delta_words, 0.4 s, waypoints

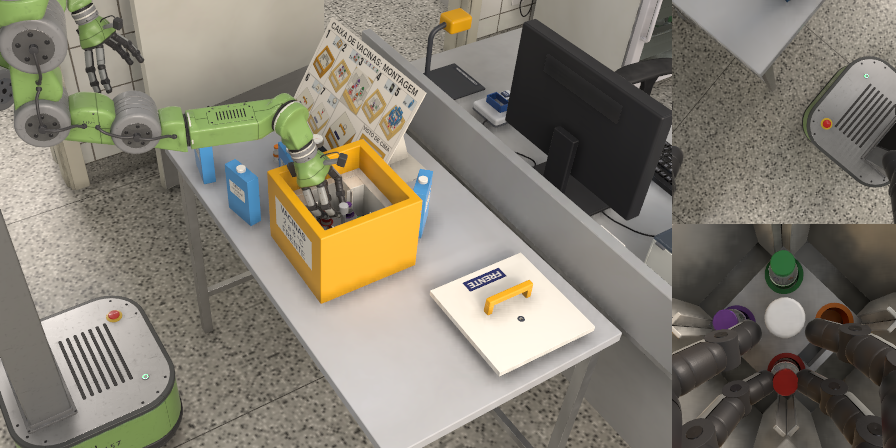R 8 1227 1368, 39 91 -11, -27 0 -96, 25, tips 18 -20 146, 18 21 146, -18 14 149, -18 -13 148. L -527 1127 1749, 37 92 -15, -35 -1 -93, 126, tips 18 74 147, 18 -74 147, -18 -74 147, -18 74 147. Base. Camera 1355, 1 68 73, 100 -1 0

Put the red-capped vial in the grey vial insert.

R left 1 down 8 tipaway 0 close 1t500500500i500501500m500484493r500516494 L right 0 tipaway 0 B500500500
